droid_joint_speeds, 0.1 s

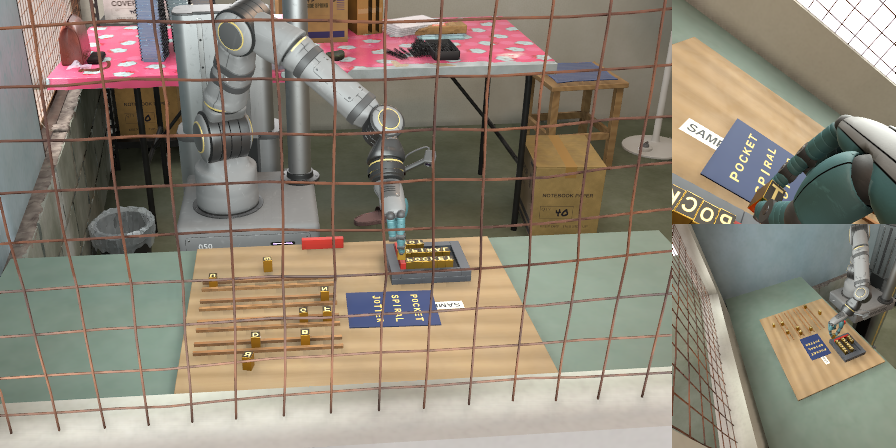R joints -22 19 34 111 108 -48 -64, 421 316 84, 16 13 -98, 97 -20 13, 4, tips 13 27 104, 13 50 105, 6 37 53. Torso joints 485. Base. Camera 1624 114 743, -89 7 -45, 8 100 -1

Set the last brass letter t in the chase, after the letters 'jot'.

[-0.27, 0.01, 0.18, 0.05, -0.08, -0.09, 0.07, 1.00, 0.000, 0.000, 0.000, 0.000, 0.000, 0.000, 0.000, 0.000, 0.000, 0.000, 0.000, 0.000, 0.00]
